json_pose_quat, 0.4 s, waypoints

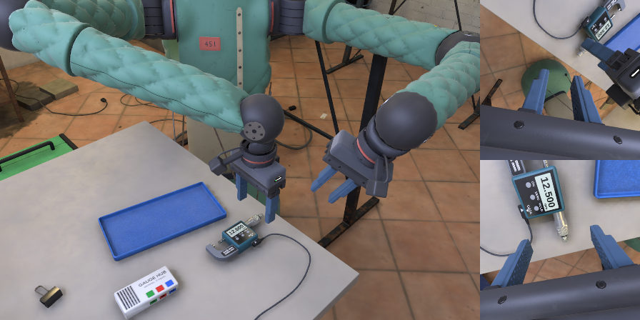R 783 -4 60, 0 0 -100, -85 -53 0, 76. L 840 117 137, -27 -40 -88, -37 -80 48, 30. Camera 1388 -127 650, -79 12 -61, 14 99 1
{"right": {"position": [0.783, -0.004, 0.060], "rotation": [0.001, 0.874, -0.486, 0.001], "gripper": 0.076}, "left": {"position": [0.840, 0.117, 0.137], "rotation": [0.233, 0.943, -0.219, -0.090], "gripper": 0.030}}

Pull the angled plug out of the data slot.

{"right": {"position": [0.781, -0.006, 0.046], "rotation": [0.002, 0.876, -0.482, 0.001], "gripper": 0.041}}
